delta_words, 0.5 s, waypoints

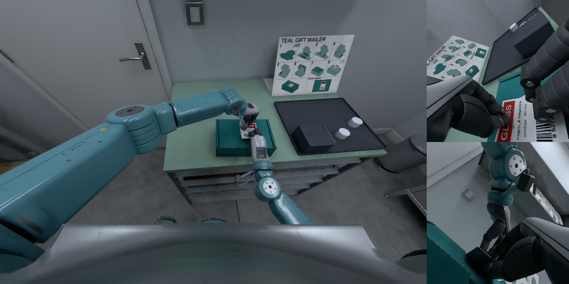R 156 476 344, 2 56 83, 1 -83 56, 1, tips 16 39 125, 21 55 125, 4 55 125. L 156 489 428, 5 99 9, -82 9 -56, 0, tips 14 -49 121, 21 -44 123, 7 -51 124. Base. Head 0 56. Camera 582, 0 83 56, 100 0 0

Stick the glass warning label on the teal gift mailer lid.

R up 4 near 39 tipaway 0 open 16t499489499i500506500m500506500 L left 1 down 10 near 2 tipnear 1 open 1t505474485i497516491m499511495 B500500500 E501499
